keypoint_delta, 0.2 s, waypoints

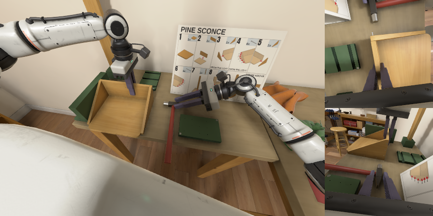R 71 387 333, -86 49 11, 12 0 99, 30. L -137 358 380, -2 100 0, -18 0 -98, 10. Base. Head 20 52. Camera 414, 0 79 62, 100 0 0

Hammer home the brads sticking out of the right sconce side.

R507501501 L498501500505500511502499490 B500500500 E499500
